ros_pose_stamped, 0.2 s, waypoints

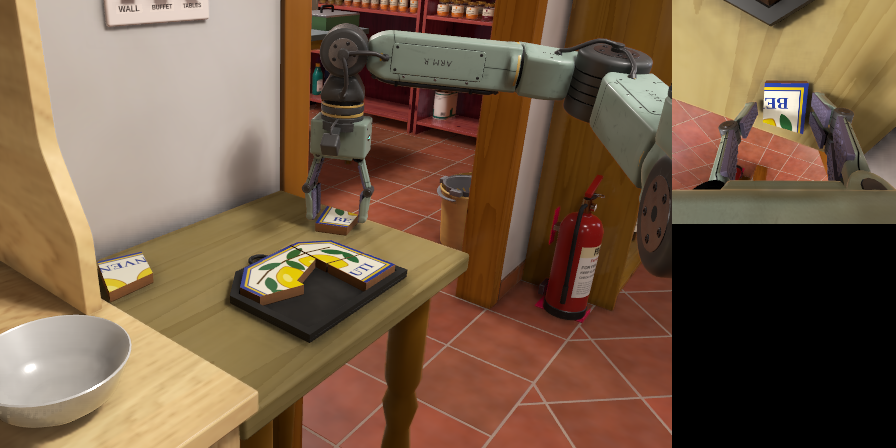R 747 -96 30, 0 0 -100, 88 48 0, 68. Base. Camera 152 592 409, 60 -69 -41, -74 -67 4
pose: {position: {x: 0.7466, y: -0.0959, z: 0.0304}, orientation: {x: 0.511, y: 0.859, z: -0.001, w: 0.000}}
gripper: {position: 0.0676}
base: {forward: 0.0000, left: 0.0000, turn_left: 0.000}

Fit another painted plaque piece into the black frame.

pose: {position: {x: 0.7466, y: -0.0959, z: 0.0262}, orientation: {x: 0.511, y: 0.859, z: 0.000, w: 0.000}}
gripper: {position: 0.0276}
base: {forward: -0.0001, left: 0.0000, turn_left: 0.000}
